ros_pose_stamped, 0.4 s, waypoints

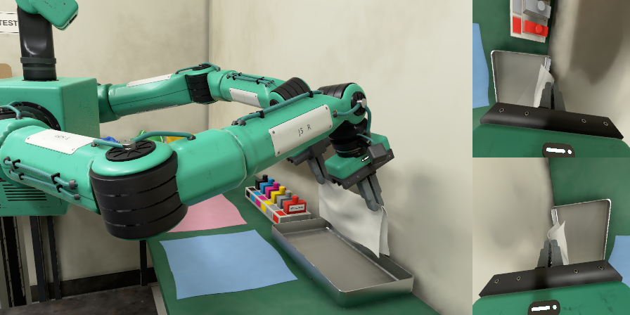R 754 -336 167, 46 9 -89, -86 -21 -46, 3. L 714 -152 160, 45 12 -89, 86 20 46, 3. Base. Camera 409 -997 428, 12 96 -25, 99 -11 2
right_pose: {position: {x: 0.7538, y: -0.3357, z: 0.1675}, orientation: {x: -0.763, y: 0.600, z: -0.154, w: 0.183}}
right_gripper: {position: 0.0031}
left_pose: {position: {x: 0.7140, y: -0.1515, z: 0.1600}, orientation: {x: 0.604, y: 0.760, z: 0.191, w: 0.142}}
left_gripper: {position: 0.0031}
base: {forward: 0.0000, left: 0.0000, turn_left: 0.000}

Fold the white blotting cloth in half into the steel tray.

right_pose: {position: {x: 0.7816, y: -0.3410, z: 0.1668}, orientation: {x: -0.756, y: 0.600, z: -0.167, w: 0.200}}
right_gripper: {position: 0.0012}
left_pose: {position: {x: 0.7432, y: -0.1573, z: 0.1596}, orientation: {x: 0.601, y: 0.756, z: 0.206, w: 0.155}}
left_gripper: {position: 0.0006}
base: {forward: 0.0004, left: 0.0002, turn_left: 0.000}
